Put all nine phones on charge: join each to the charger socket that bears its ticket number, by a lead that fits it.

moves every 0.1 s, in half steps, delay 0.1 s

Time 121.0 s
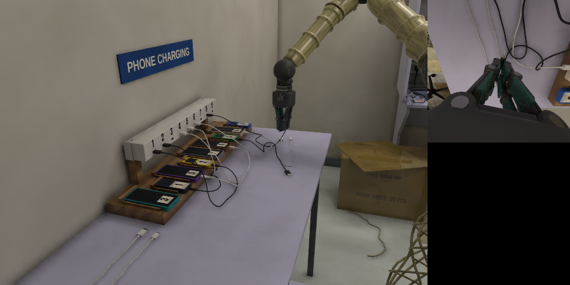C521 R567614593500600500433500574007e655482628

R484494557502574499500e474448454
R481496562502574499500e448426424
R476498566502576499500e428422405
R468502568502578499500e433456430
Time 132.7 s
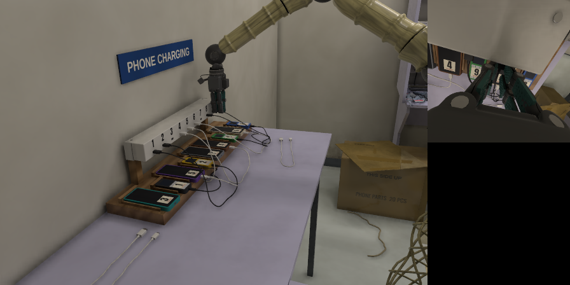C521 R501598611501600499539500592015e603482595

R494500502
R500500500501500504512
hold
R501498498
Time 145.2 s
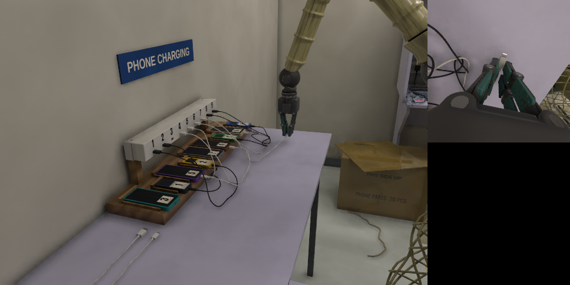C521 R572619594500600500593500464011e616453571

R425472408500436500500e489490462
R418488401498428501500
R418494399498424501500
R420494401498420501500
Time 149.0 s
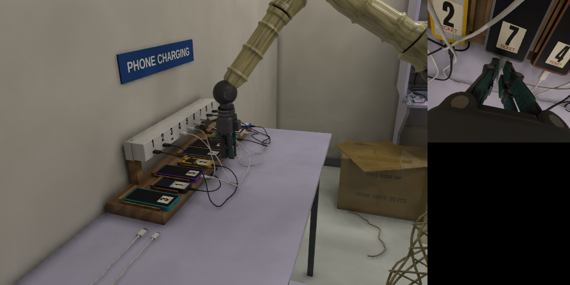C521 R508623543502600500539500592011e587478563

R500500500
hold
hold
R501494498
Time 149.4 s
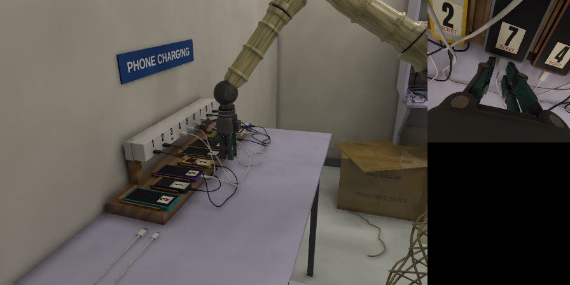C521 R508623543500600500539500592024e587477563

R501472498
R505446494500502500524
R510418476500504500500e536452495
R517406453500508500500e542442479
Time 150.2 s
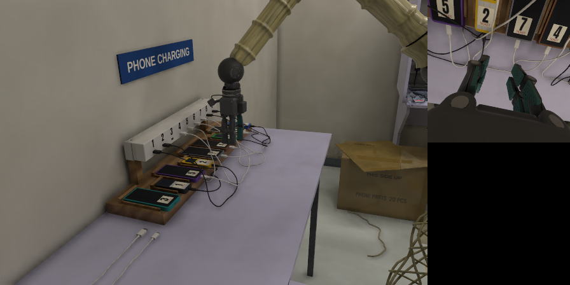C521 R513600524499600501554500584048e597459546

R498496375499546498500e490492384
R486500375500550500500e486504383
R474506376500552500500
R468506378498552501500
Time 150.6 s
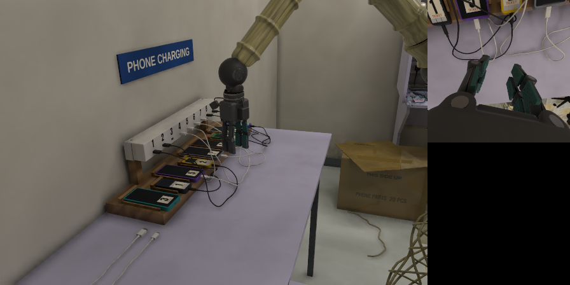C521 R511599497500600501580499560048e594460520

R464508379498554501500
R464510379498554501500
R464510379500552500500e489540393
R464508379501550502500e493546398
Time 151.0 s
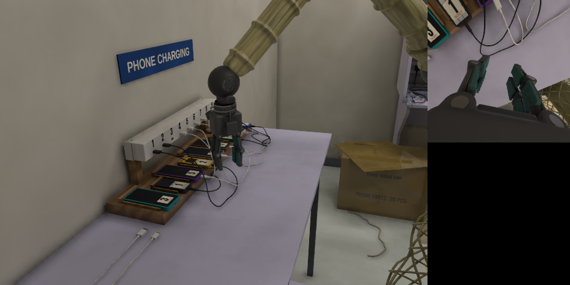C521 R504601471501600500597499523048e591468495

R464510379499548502500e490550411
R464510379498546501500e478554446
R465510381498542501500e467558468
R464510386500536500500e463564482
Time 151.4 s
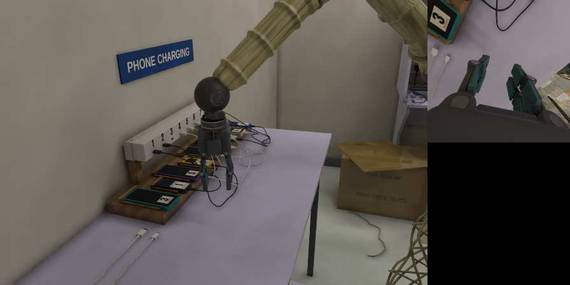C521 R496603444501600501599499487048e586480480

R467508395501528502500e467564481
R472506412499518502500e479556471
R482504439499508502500e484542482
R487502464e484528501
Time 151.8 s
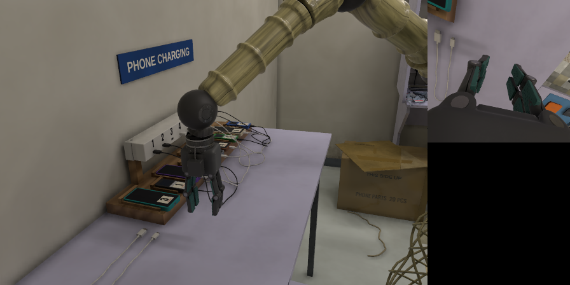C521 R489605423501600501595500470048e581492475

R494500485498500501500e488512508
hold
hold
hold
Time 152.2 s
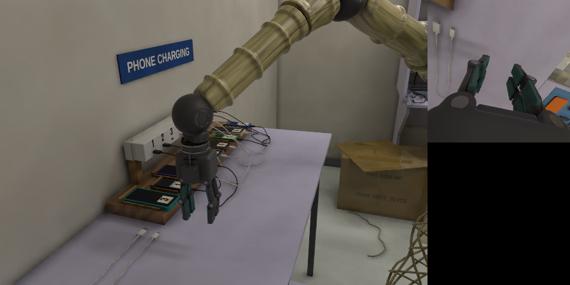C521 R488605419500600500595500469048e579494476

B504500499
B514500496
B528500489
B540499479
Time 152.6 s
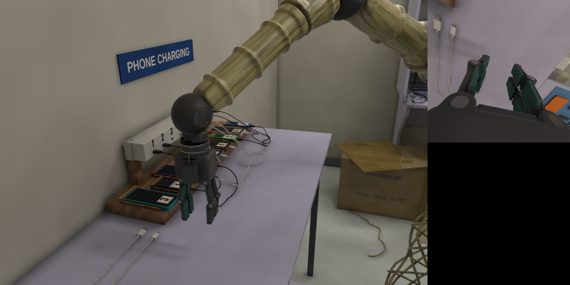C521 R485604417500600500596500470048e573494474

R493506506 B547498474
B549498475
B546498478
B537498481
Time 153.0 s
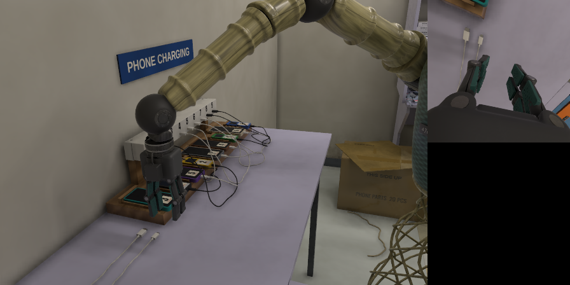C521 R462605427500600500594500466048e553494480

R501498498 B525498486
hold
hold
R506496498
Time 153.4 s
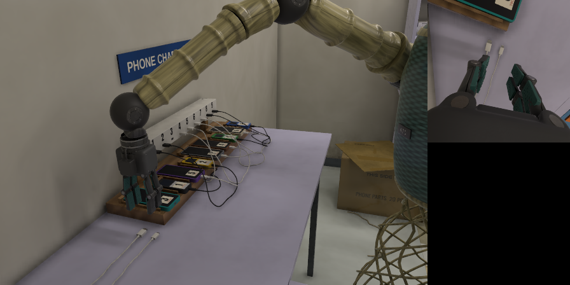C521 R452606434501600500593499462048e547494484

hold
hold
hold
R502496499
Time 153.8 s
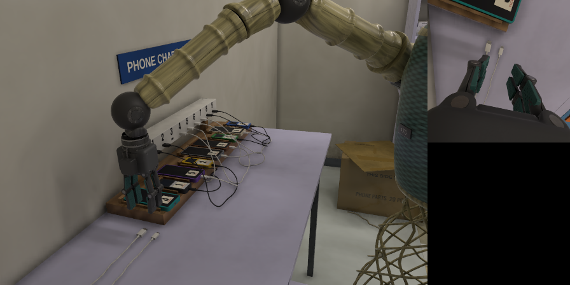C521 R452606433500600500593500463048e547494483

hold
hold
hold
R501520502 B500500500
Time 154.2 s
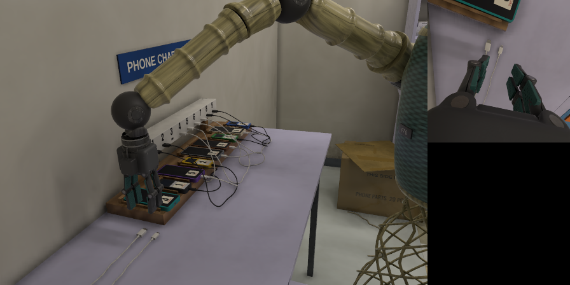C521 R452605433500600500593500463048e547494483

R501546502
R501568502
R501576502
R502562501
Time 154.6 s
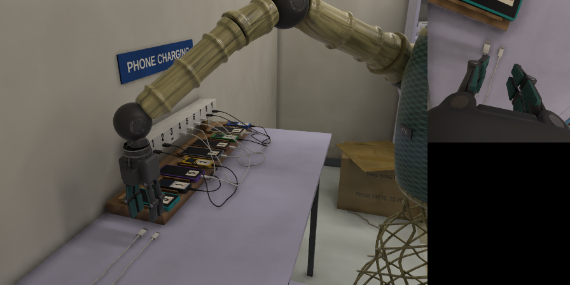C521 R452616433500600500593500463048e545501481

R502544501
R501520502
hold
R500498500
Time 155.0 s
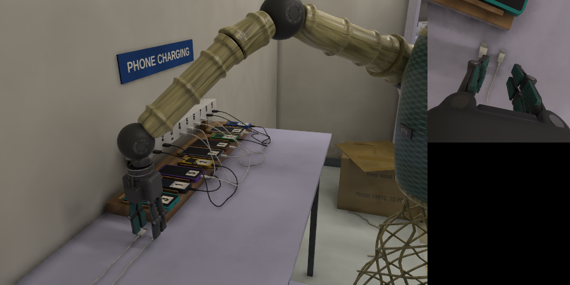C521 R452624434500600500593500463048e543504481

hold
R500502500500500500472
R500512500
R500522500
R499530498e491520505
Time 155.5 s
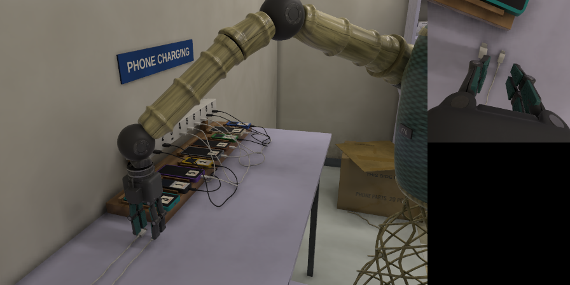C521 R452626433500600500593500463024e543505481

R500532500
R500528500
R502516499
R502506499
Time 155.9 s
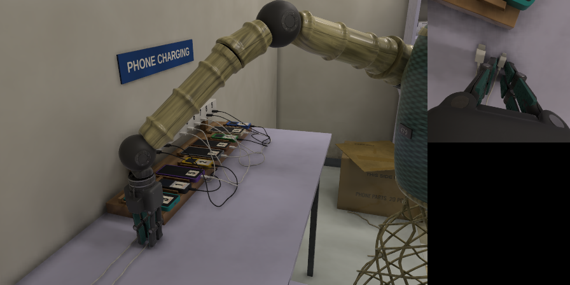C521 R452632433500600500593500463020e541509481

R500502500
hold
R500500500500500500480
hold
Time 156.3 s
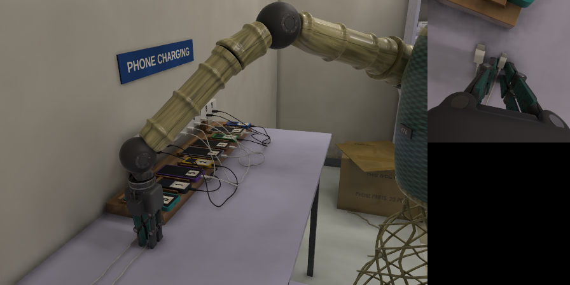C521 R452632433500600500593500463020e541509481

hold
hold
hold
hold
R500478500
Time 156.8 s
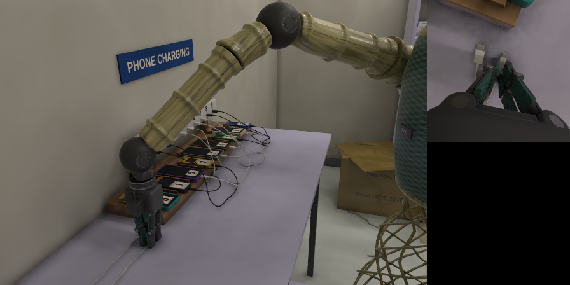C521 R452632433500600500593500463011e541509481

R502454501500496500500
R512428507501476502500
R524418512500452500500
R540428522500436500500e515428552
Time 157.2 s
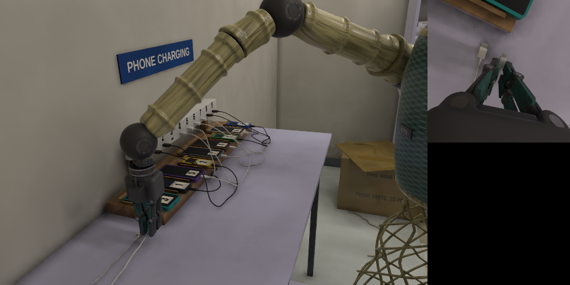C521 R455619435499600500598501480011e545498484

R553450530499428498500
R560470532499424498500
R560482532499424498500
R562492534500426500500e508462569
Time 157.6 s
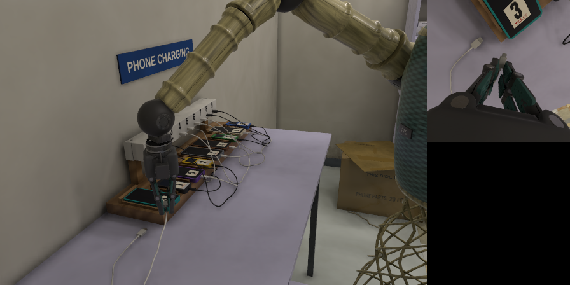C521 R467611441499600500594501535011e548485497

R561496536500426500500e507468571
R563500542501426498500e505474574
R559508545501426498500e501484573
R533530547500434500500e488508566
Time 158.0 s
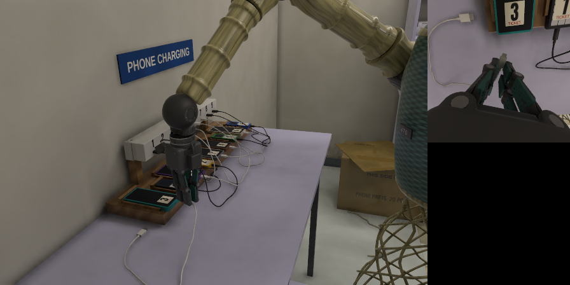C521 R480612450499600500561500580011e550479513

R502550548500448500500
R483548534499470498500
R478532517
R487514504
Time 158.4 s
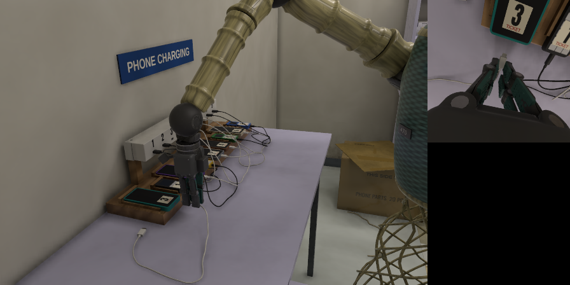C521 R478621457500600499539501592011e545485521

hold
hold
hold
R493504506
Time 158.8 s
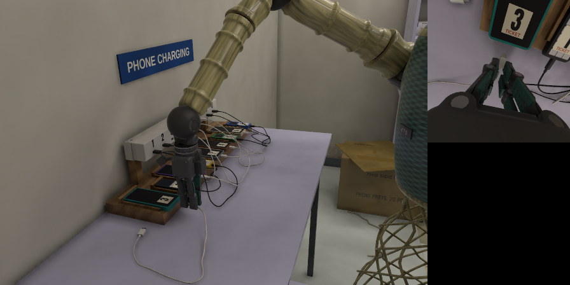C521 R478621458500600500539500592011e545486521

R488508508
R486508508
R489504505
R491500505
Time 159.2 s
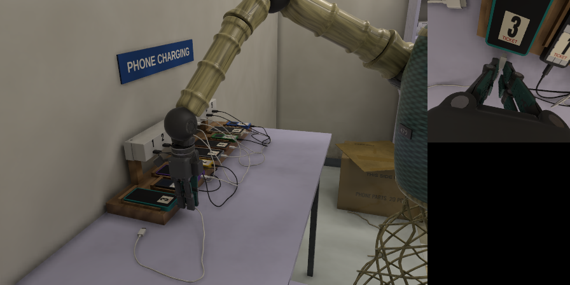C521 R475623459500600499539501592011e544488521

R491498505
R489500505
R487500506
R485498506
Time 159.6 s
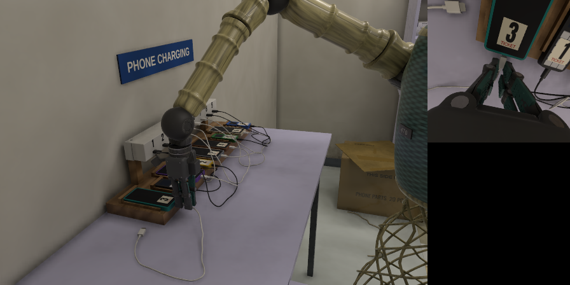C521 R473623460500600499539500592011e543489522

R485500506
hold
hold
R494500502
R500500500502500501512
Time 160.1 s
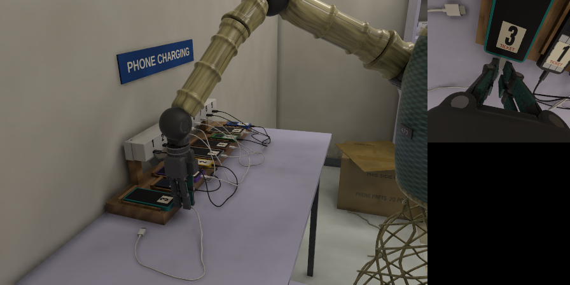C521 R473623460501600499539500592011e543490522

hold
R502498499501500502500
R502498499
R500494500
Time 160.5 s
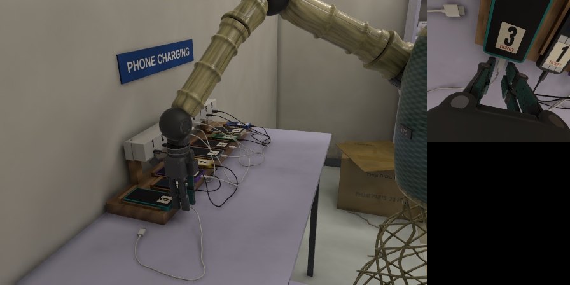C521 R473623460500600500539500592024e543489522

R502474499e505488511
R501446496500504500524e514474512
R495414489500520500500e525456501
R481398479500538500500e530454481
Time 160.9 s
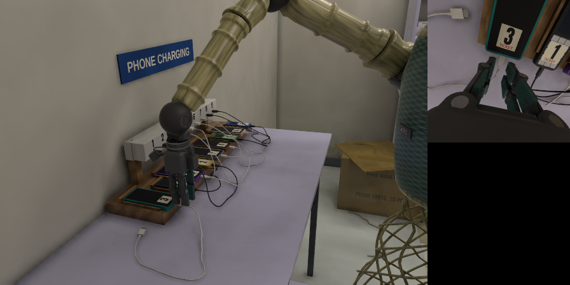C521 R473615460500600500542500591038e546483523

R452416458500558500500e516480447
R426450441499572498500e494518418
R411484433499578498500e480548404
R411508433500580500500e473568404
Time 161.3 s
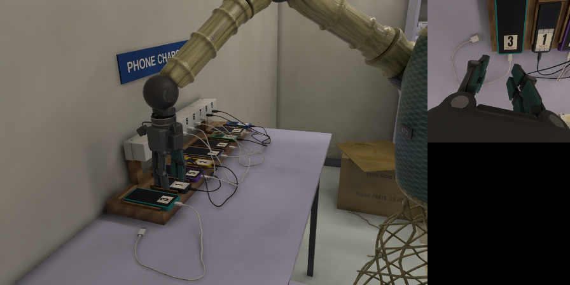C521 R461599450500600500578500563048e546485508

R423538439501580502500e471584409
R437568450501576502500
R460594470501566502500
R482600489501552502500
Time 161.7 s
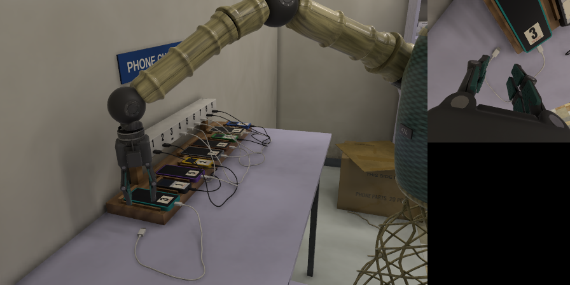C521 R445609439501600500599499510048e540504491

R498580499501530502500
R501552502501512502500
R500526500
hold
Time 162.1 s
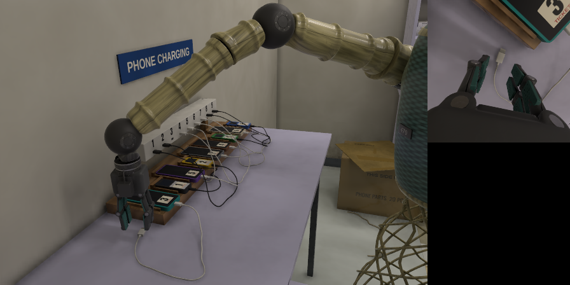C521 R444624438500600500600500491048e539511487

hold
hold
R500512500500500500476
R500524500
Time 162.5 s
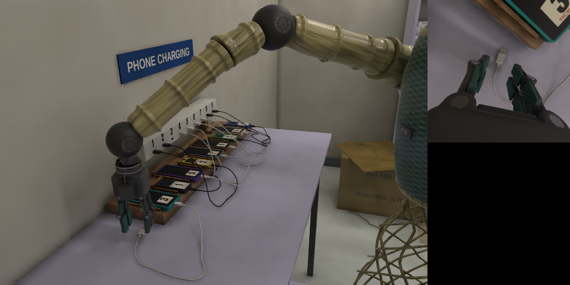C521 R444624438500600500600500491048e538511487

R498532501
R498532501498498501500e492520509
R500526500e492518507
R500516500500500500500e496512501
